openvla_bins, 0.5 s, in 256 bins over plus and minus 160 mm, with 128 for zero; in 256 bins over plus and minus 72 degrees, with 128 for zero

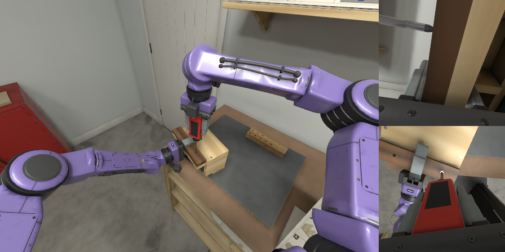R 26 6 506, 0 73 68, 87 34 -36, 46. L 27 74 672, 86 -35 36, 1 73 69, 40. Base. Head -15 43. Camera 657, 0 -73 -68

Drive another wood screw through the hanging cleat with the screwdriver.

213 97 132 128 155 153 99 127 128 127 128 128 128 0 128 128 128 128 128
